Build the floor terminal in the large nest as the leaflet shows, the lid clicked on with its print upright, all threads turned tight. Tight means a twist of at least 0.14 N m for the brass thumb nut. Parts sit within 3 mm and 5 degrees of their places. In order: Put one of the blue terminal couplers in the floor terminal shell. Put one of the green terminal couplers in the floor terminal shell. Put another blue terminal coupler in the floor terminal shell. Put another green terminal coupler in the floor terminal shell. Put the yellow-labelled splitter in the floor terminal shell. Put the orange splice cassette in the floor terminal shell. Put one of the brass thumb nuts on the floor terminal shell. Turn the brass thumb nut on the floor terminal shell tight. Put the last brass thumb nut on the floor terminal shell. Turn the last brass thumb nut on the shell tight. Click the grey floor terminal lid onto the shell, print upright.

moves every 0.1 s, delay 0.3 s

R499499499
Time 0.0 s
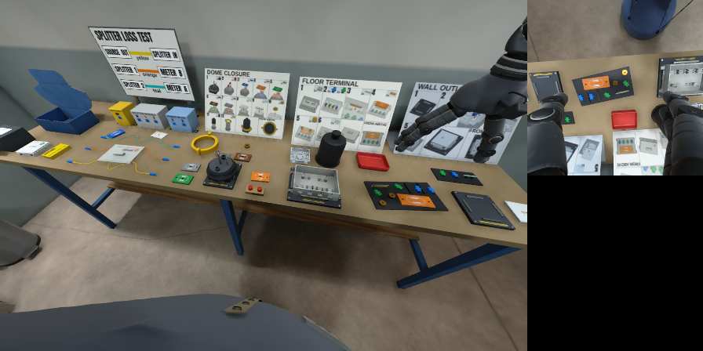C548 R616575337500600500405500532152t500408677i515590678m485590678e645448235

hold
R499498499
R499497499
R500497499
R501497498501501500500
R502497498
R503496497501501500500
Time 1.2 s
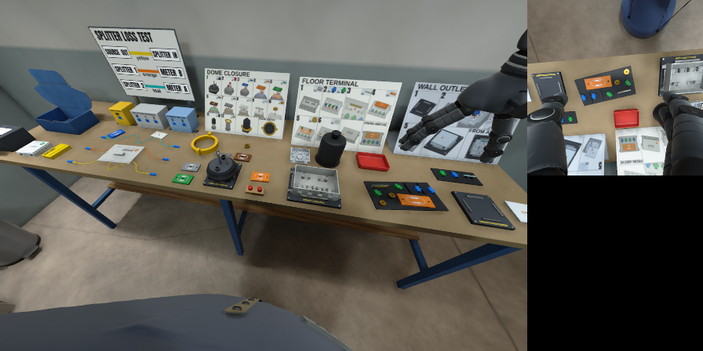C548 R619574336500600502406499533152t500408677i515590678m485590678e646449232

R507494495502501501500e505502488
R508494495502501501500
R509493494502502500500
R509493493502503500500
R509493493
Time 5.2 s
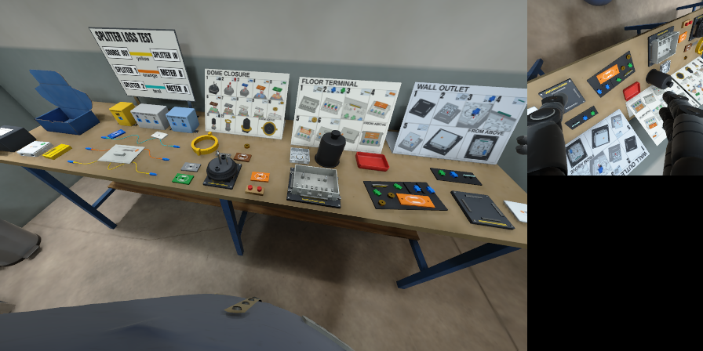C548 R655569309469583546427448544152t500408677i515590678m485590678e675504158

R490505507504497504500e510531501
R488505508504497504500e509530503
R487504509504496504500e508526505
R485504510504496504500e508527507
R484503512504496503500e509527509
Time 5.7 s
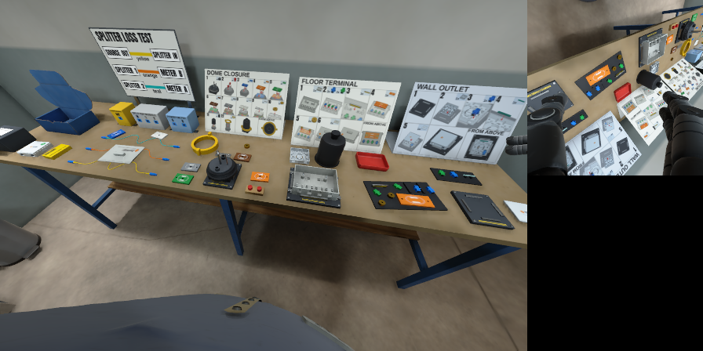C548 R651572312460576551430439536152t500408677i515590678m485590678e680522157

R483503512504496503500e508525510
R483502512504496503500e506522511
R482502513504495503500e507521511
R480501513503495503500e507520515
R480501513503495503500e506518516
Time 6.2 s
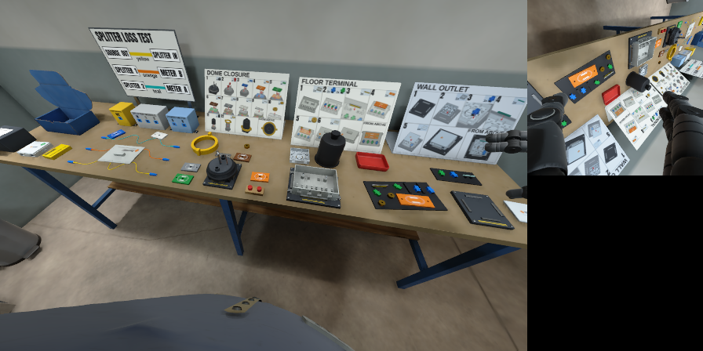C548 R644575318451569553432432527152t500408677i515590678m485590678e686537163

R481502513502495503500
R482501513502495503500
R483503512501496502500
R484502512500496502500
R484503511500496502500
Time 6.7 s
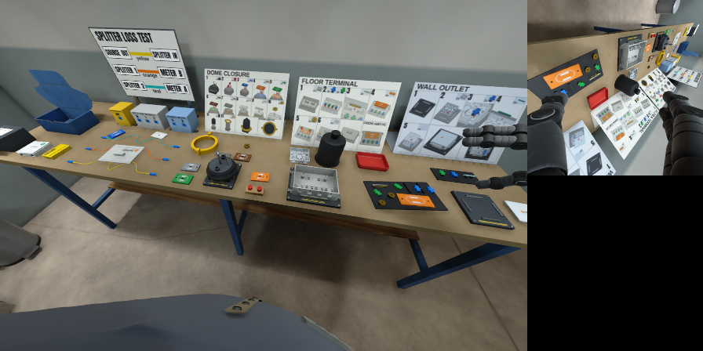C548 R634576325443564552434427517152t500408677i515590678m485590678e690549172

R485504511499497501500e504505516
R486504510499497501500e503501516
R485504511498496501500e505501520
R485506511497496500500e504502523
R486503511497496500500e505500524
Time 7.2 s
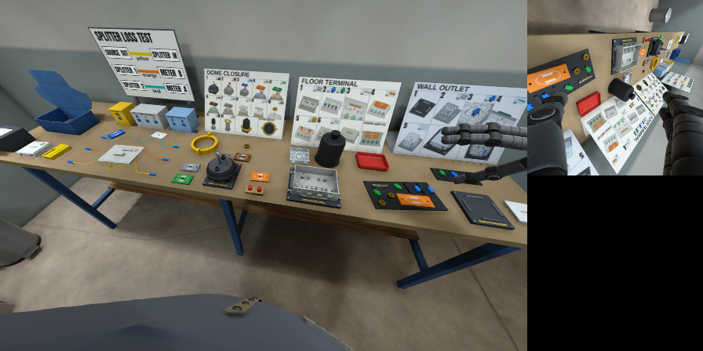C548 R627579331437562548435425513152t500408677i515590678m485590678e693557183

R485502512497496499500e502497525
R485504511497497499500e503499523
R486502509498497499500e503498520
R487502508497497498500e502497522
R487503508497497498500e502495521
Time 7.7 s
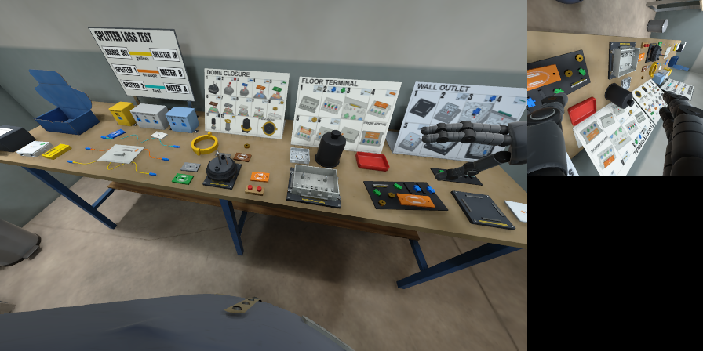C548 R620582337434564540435425512152t500408677i515590678m485590678e695557196

R487502509497497498500e502493521
R488501508497496498500e500492522
R489501507497497497500e500491520
R489501507497497497500e500491520
R489500506498497496500e499488518
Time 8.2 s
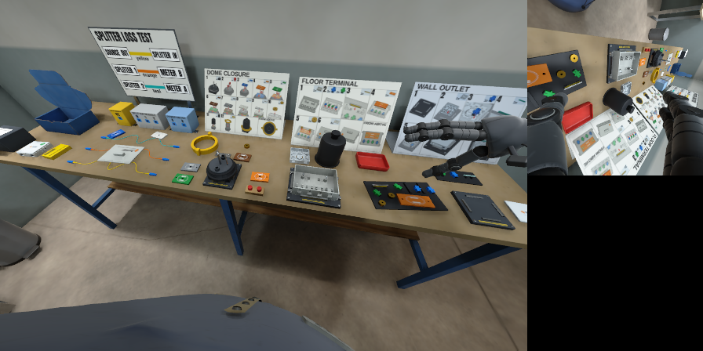C548 R614584341433567533432427512152t500408677i515590678m485590678e695555208

R490500506497497496500e500488519
R491499506497497496500e498487520
R492499506497497496500e498486519
R493498505497498495500e497484518
R493498504497498495500e498485516
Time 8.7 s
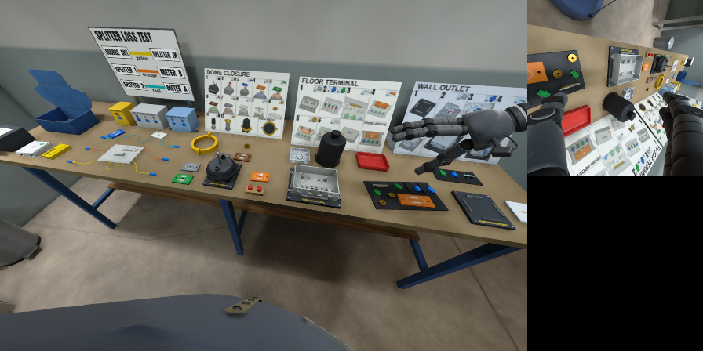C548 R609585345436572525428432511152t500408677i515590678m485590678e695548220

R494498504497498495500e497482515
R495498504497498495500e497482514
R496497504497499494500e497482513
R497497503498499494500e495482513
R498496503498499494500e495481512
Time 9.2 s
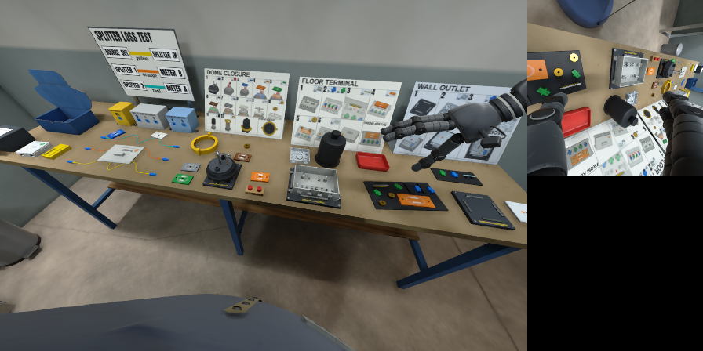C548 R606586348441578518422438512152t500408677i515590678m485590678e694540230

R499496502497499494500e495481512
R500496502497499494500e494479511
R500495502497499494500e494479510
R501494501497500494500e494480509
R502494501498500494500e493479508
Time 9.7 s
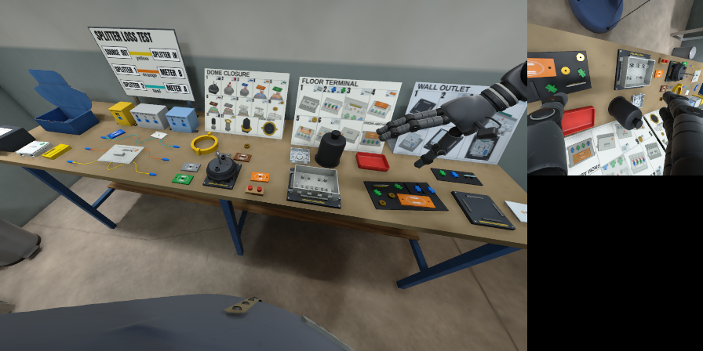C548 R606585349448585513416447513152t500408677i515590678m485590678e691529237

R503494501498500494500e493479507
R504494500498500494500e492479507
R504494500498500494500e492479506
R505493499498500494500e492480505
R505492499498501494500e492480505
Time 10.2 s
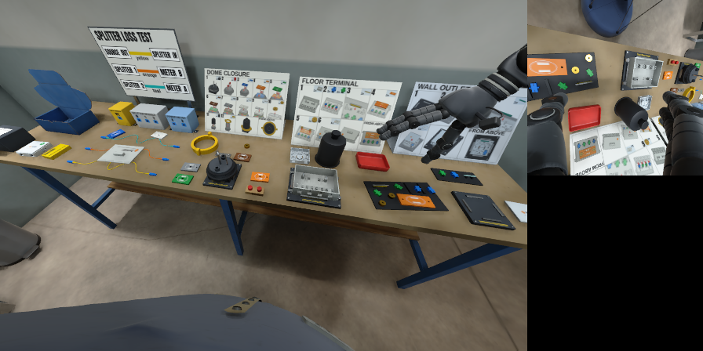C548 R608583350457590509411456515152t500408677i515590678m485590678e687517242

R506492499498501494500e492481505
R506492499498501494500e492481504
R507492499498501494500e491481503
R507491499498501494500e491481502
R507491498499501494500e492482501
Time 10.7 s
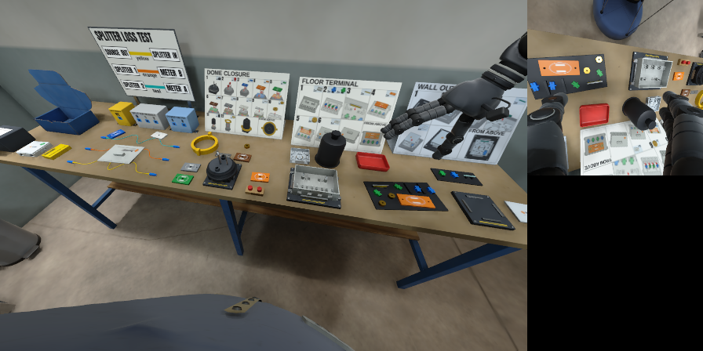C548 R612580350467594506408466517152t500408677i515590678m485590678e683506244

R507490498499501494500e492483501
R507491497499502494500e492484501
R507491498498502495500e492484500
R508490498499502495500e492484500
R508490497499501495500e492485499
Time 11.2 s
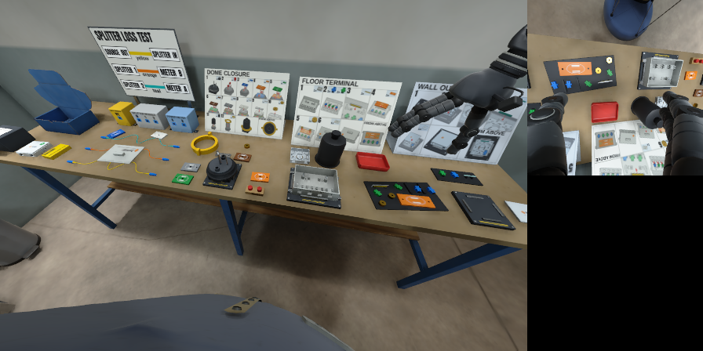C548 R617576350476597504405476520152t500408677i515590678m485590678e678495245

R507490497499501495500e492485499
R507491497499502496500e493488500
R507490497499502496500e493488499
R507491497499502496500e493488499
R506491497499502496500e493488499
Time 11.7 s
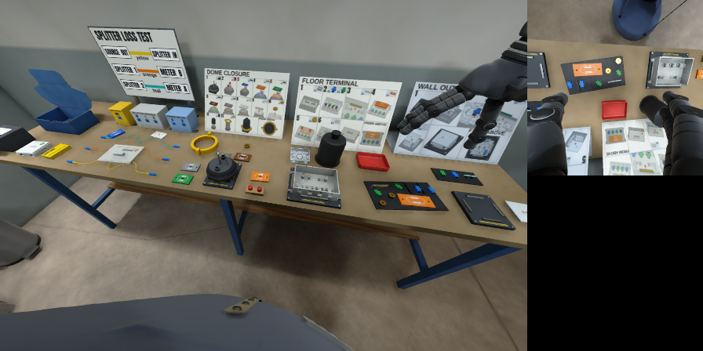C548 R622572349484599503404484523152t500408677i515590678m485590678e674486244

R506491497499501496500e494489499
R505491497499501496500e494490498
R505492497500502496500e495492498
R505492497500502497500e495492498
R505492496499501497500e495492498
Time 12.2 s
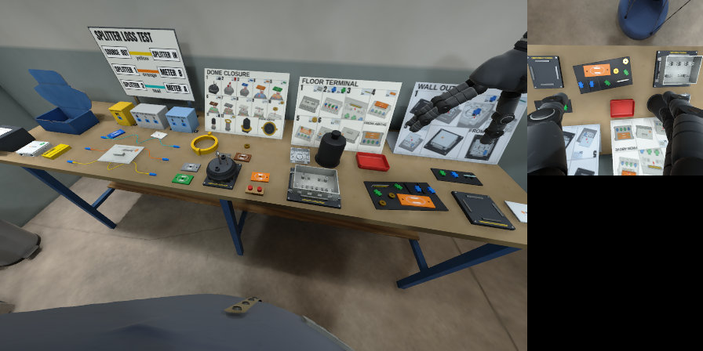C548 R626568347491600501404491526152t500408677i515590678m485590678e670480243

R504492497499501497500e496494499
R504492498500501497500e496495499
R504494498500501498500e497495498
R503495497500501498500e498496499
R502494497500501498500e498496499
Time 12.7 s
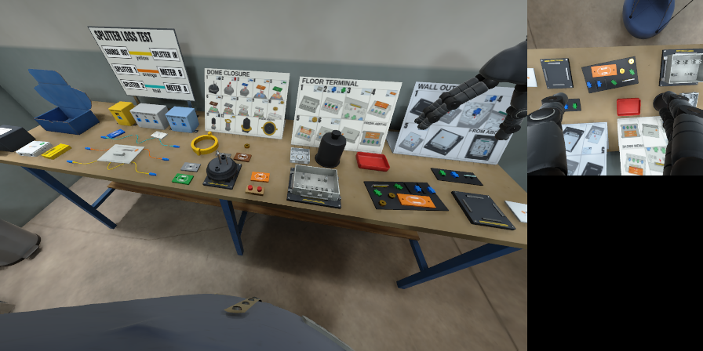C548 R630564346496600501404496529152t500408677i515590678m485590678e667474242

R501495498e498497500
R501495498500501499500
R501496498
R500497498499501499500
R500498499
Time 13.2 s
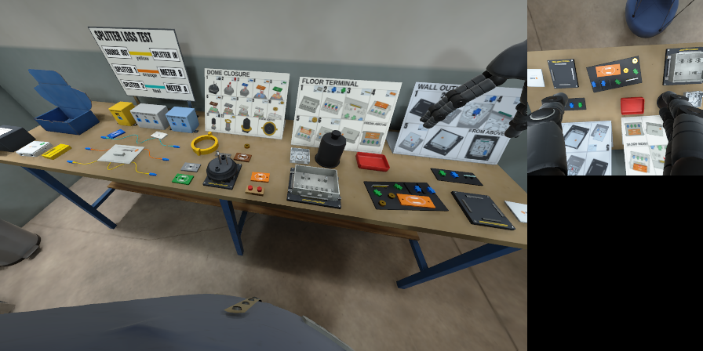C548 R632562345499600500405499531152t500408677i515590678m485590678e665471241

R499498500500500499500
hold
hold
hold
hold
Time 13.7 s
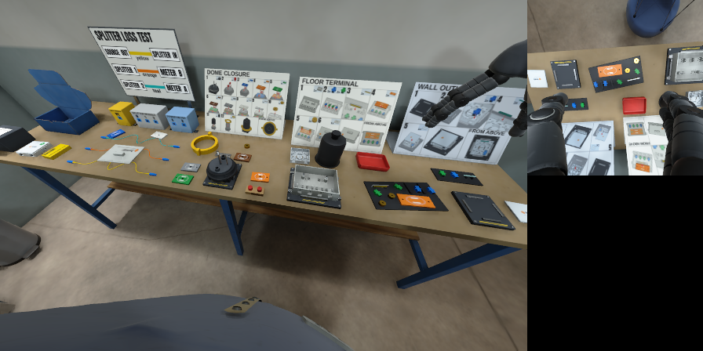C548 R633562345500600500405500532152t500408677i515590678m485590678e664471241

R497498499
R497497498
hold
R498498499
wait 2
R499498499
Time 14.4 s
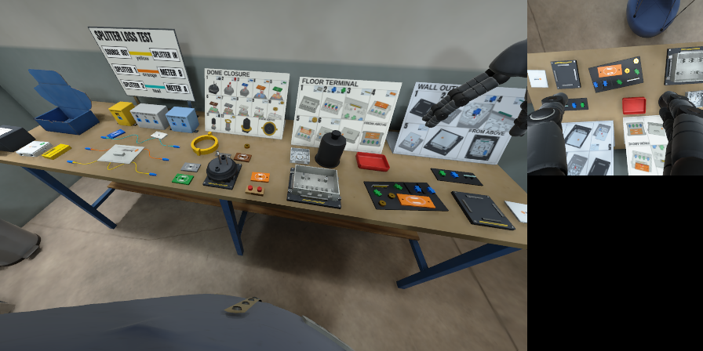C548 R633561344500600500405500532152t500408677i515590678m485590678e664470240

R499495499
R498490499e500493500
R498486499e500487500
R498482499e502484501
R498479499e502483501
R499475500e501480500
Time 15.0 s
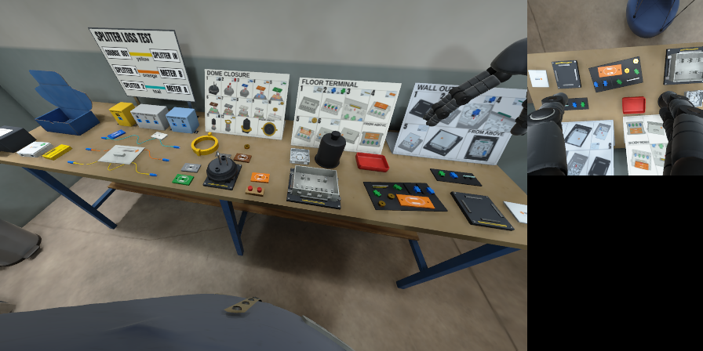C548 R632561344500600500405500532152t500408677i515590678m485590678e664471240

R499472500e500479500
R498473499e500480500
R498478499e502482501
R498479499e502482501
R499477499e502481501
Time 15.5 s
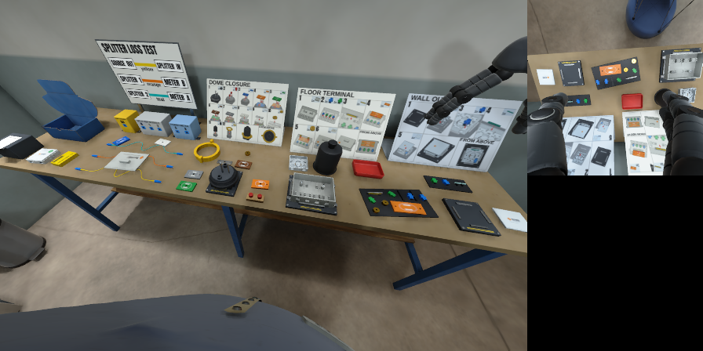C548 R632559345500600500405500532152t500408677i515590678m485590678e663470240

R499477499e501481500
R498478499e501482501
R498479499e502483501
R498480500e502483501
R498480500e502483501
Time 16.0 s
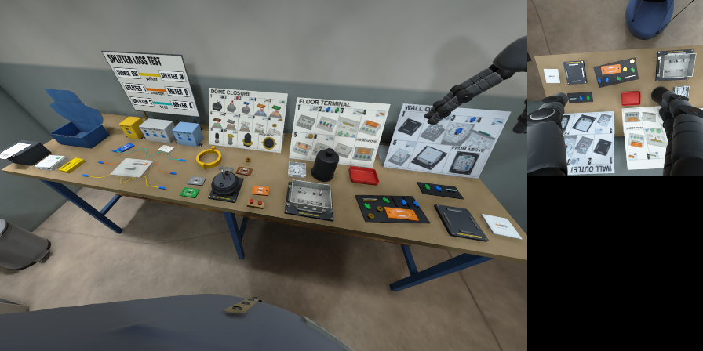C548 R632559344500600500405500532152t500408677i515590678m485590678e663470240

R498478499e501482500
R499479499e502483500
R498480499e502483501
R498478499e502482501
R498478499e502481500
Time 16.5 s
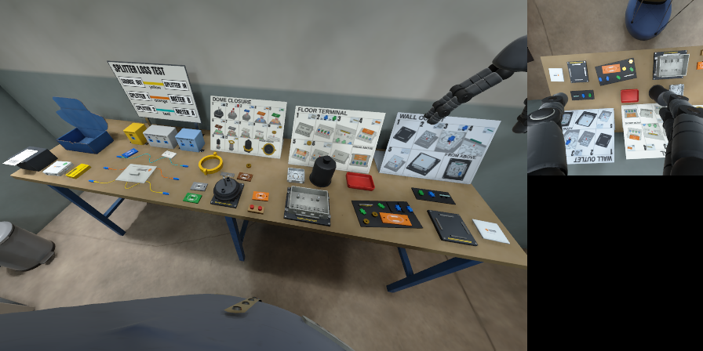C548 R632559344500600500405500532152t500408677i515590678m485590678e663470240

R498478499e502481500
R498477499e502481501
R499477499e502481501
R499476499e501480500
R498477499e501481500
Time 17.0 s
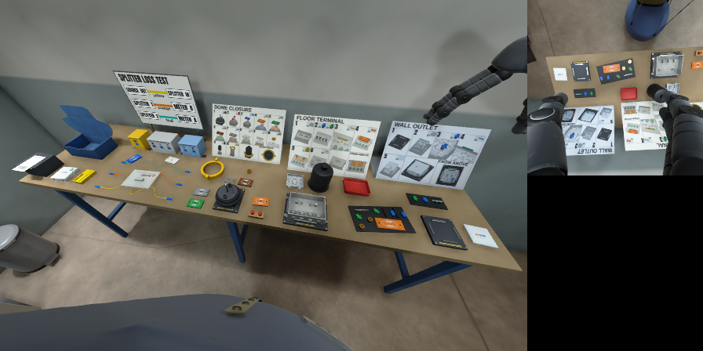C548 R632559344500600500405500532152t500408677i515590678m485590678e663470240

R498478499e502482501
R498478499e502482501
R498478499e502482501
R498478499e502482501
R498478499e502481501
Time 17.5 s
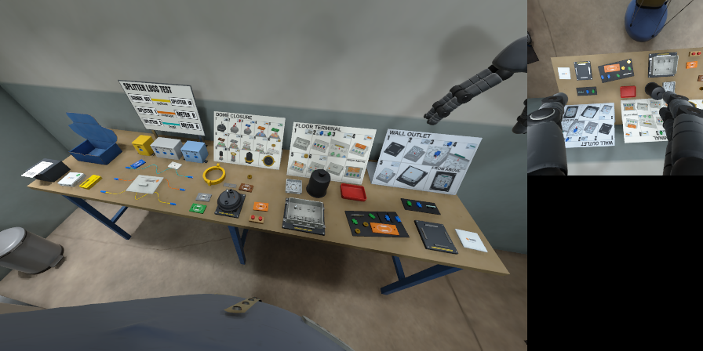C548 R632559344500600500405500532152t500408677i515590678m485590678e663470240

R498479499e502481501
R498483499e503483501
R498487499e503488501
R498491500e502494501
hold
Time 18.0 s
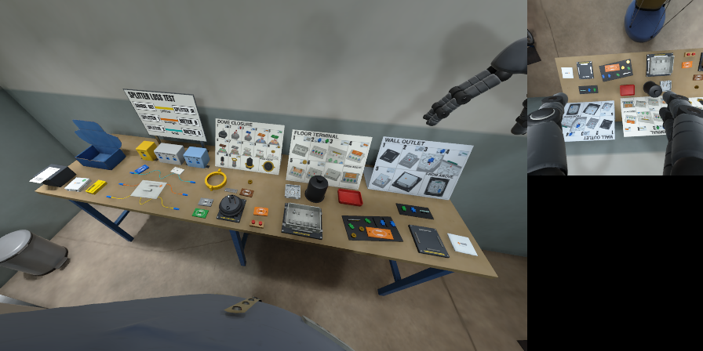C548 R632560344500600500405500532152t500408677i515590678m485590678e663470240

hold
hold
hold
R501509499499496500500t500508500i500492500m500492500e500499500
R504523499499492501500t500512500i500488500m500488500e499499501
R507535500498488502500t500511500i500489500m500489500e504507505
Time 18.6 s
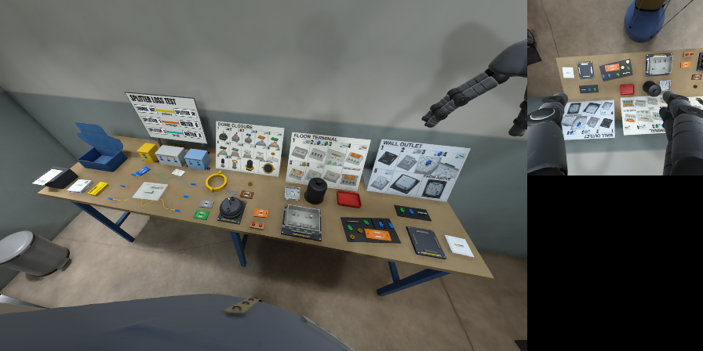C548 R632561344500600500405500532152t500408677i515590678m485590678e663470240

R509544501498485502500t500509499i500490499m500490499e514523511
R511550501498483502500t500507500i500489500m500489500
R512554501498483501500t500506500i500489500m500489500
R511553500498482501500t500506500i500488500m500488500
R510552500497482501500t500507500i500489500m500489500e507521519
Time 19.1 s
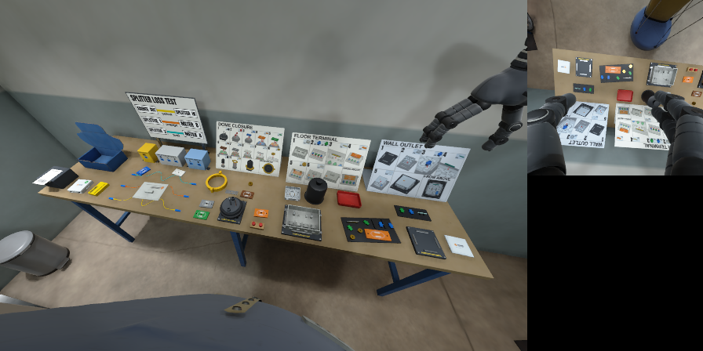C548 R636579345498600496401498512128t500423677i515574678m485574678e665473243

R510552500497482501500t500507500i500489500m500489500e504519521
R510553501498482500500t500508500i500488500m500488500e504521523
R511553501498482500500t500509500i500488500m500488500e504523524
R511553501497482500500t500509500i500488500m500488500e503523525
R511553501497483500500t500509500i500488500m500488500e502525526
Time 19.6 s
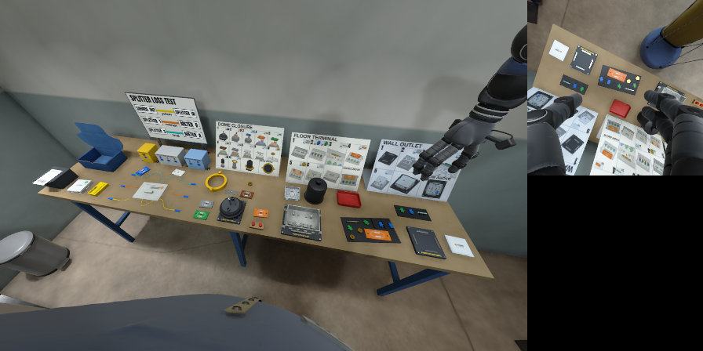C548 R643609346498599489402495478100t500434677i515556678m485556678e669484253

R510551501498483499500t500509500i500488500m500488500e504529524
R509550500498483499500t500509500i500488500m500488500e507537522
R510550500498483499500t500511500i500488500m500488500e508541520
R510551500498483499500t500512500i500487500m500487500e504538522
R510551501498483499500t500512500i500494500m500494500e504540521
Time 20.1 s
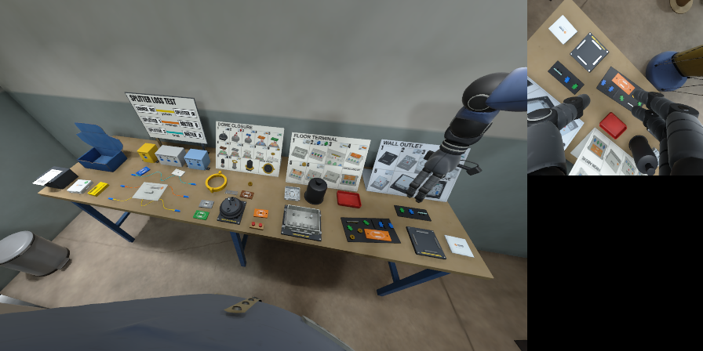C548 R649638346502599483415493448068t500448677i515538678m485538678e670497267

R509550501498483498500t500513500i500494500m500494500e503541520
R509551501498483498500t500513500e503545518
R508548501498483498500t500506500i500498500m500498500e506551512
R507546500499484498500t500505498i500494498m500494498e508552506
R505538500500489498500t500505500i500499500m500499500e506547504
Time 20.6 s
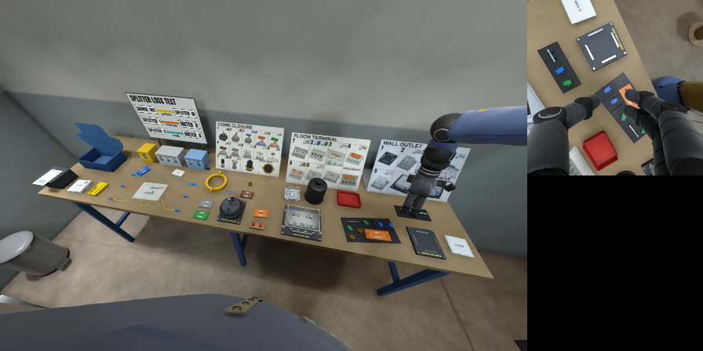C548 R656667347510597479435490424036t500466677i515525678m485525678e672517278

R503528500500495499500t500507498i500495499m500495499e503533503
R500516500t500513496i500492497m500492497e501518502
R499505500501499499500t500502500i500499500m500499500e501508500
Rt500497502i500505501m500505501
hold
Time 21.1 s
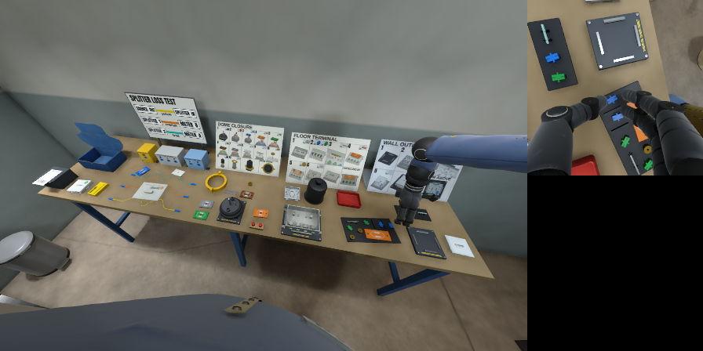C548 R660688347515596479451489413020t500477676i515519677m485519677e674539282

Ri500504501m500504501
hold
hold
R499498500
hold
hold
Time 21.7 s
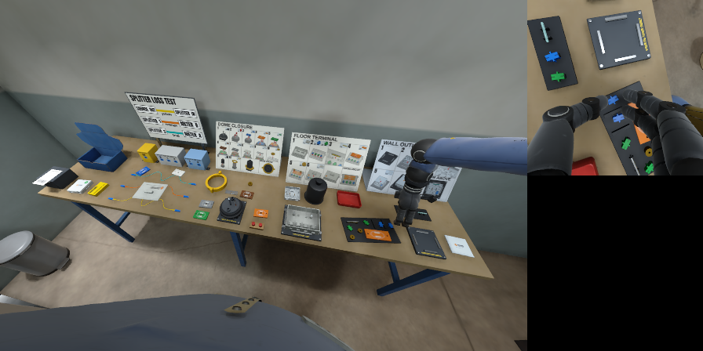C548 R660688347516597480452490413023t500477677i515522678m485522678e675541282

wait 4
R499508499
R498518498500501500500
R497523497
R497522497e501523501
R498518498501501500500e503524497
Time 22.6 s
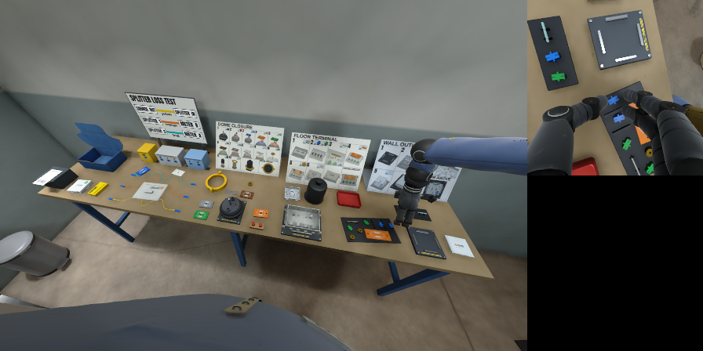C548 R660690347516597480452490413023t500477677i515522678m485522678e675542283

R499514498e503520497
R499507499e502511500
Re500506501
hold
hold
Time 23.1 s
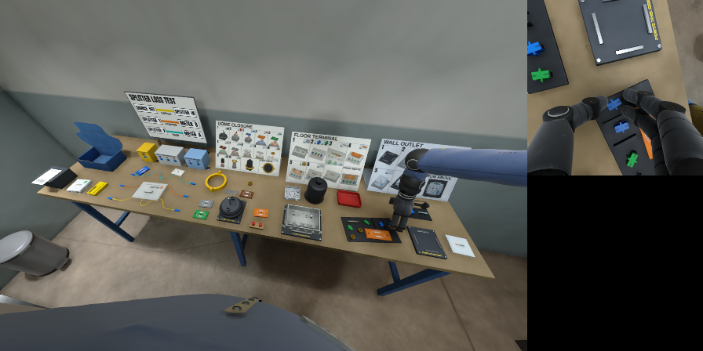C548 R660700346516597480450490414023t500477677i515522678m485522678e675551283

R499498499t500504500i500496500m500496500
Rt500505500i500495500m500495500
Rt500505500i500495500m500495500
Rt500501500i500499500m500499500
Rt500502499i500498499m500498499
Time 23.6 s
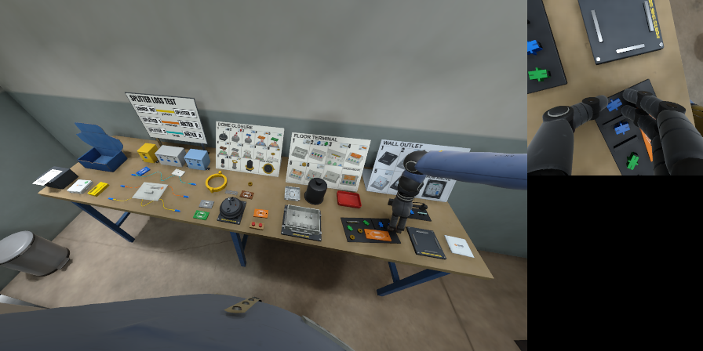C548 R659702347516597480450490414022t500477677i515522678m485522678e675553283

Rt500502500i500497500m500497500
Rt500502500i500499500m500499500
Rt500501500
hold
Rt500501500i500499500m500499500
hold
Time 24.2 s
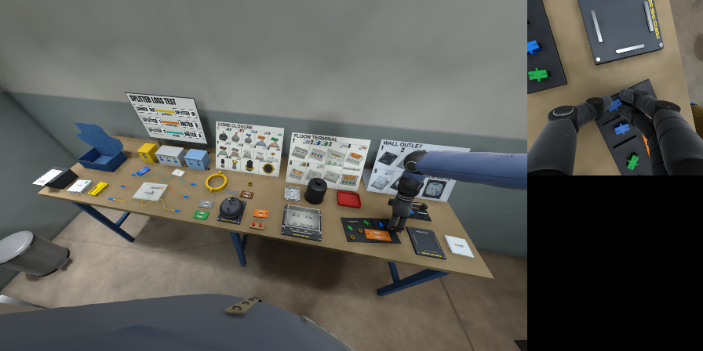C548 R659702347516597480450490414010t500483676i515516678m485516678e675553283

hold
Rt500501500i500499500m500499500
R498498496500501500500t500499500
R498498490500503500500t500499500
R499498486500504500500
R500498485500505500500
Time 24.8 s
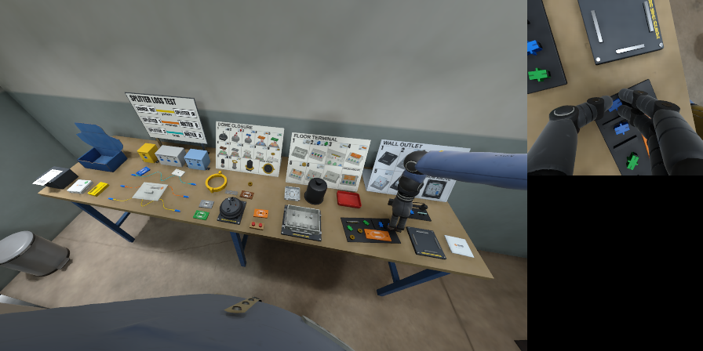C548 R659702346516597480450490414008t500484676i515515678m485515678e675553283

R499499485500505500500
R498499485500505500500
R499498485499505500500
R499498486499506500500t500501500
R499499486500506500500
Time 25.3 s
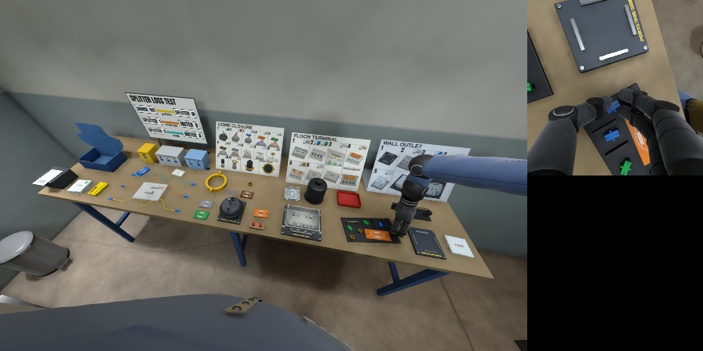C548 R659702339514597479443490418009t500483676i515515678m485515678e678553278

R499499485500505500500
R499498485500505500500
R499498486500505500500
R499498488
R499498494499502500500e500500500
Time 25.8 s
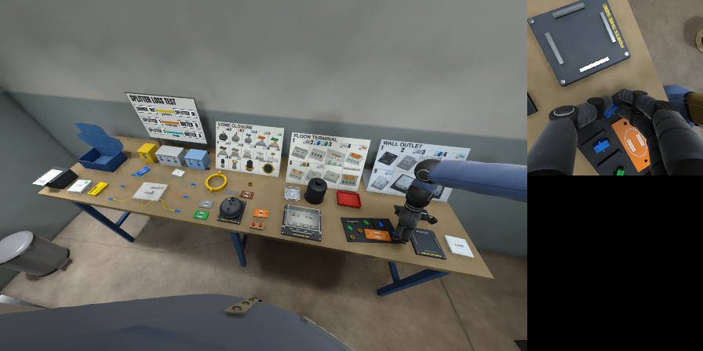C548 R659702332512597477435490424008t500484676i515515678m485515678e681554272

Re498499505
R498498500500500500500
hold
hold
hold
